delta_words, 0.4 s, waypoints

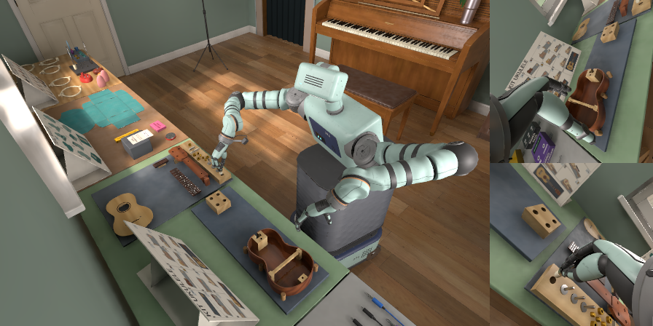R -166 912 1019, 0 100 0, -77 0 -64, 0, tips 13 36 104, 21 45 105, 5 42 105. L 163 802 606, 0 100 0, 99 0 11, 81, tips 13 10 103, 18 -89 104, 3 -90 105. Base. Camera 1003, -4 66 75, 100 7 0

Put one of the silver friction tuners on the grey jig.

R left 5 up 16 near 134 tipaway 0t500502499i500499500m500499500 L down 1 near 1 B500500500
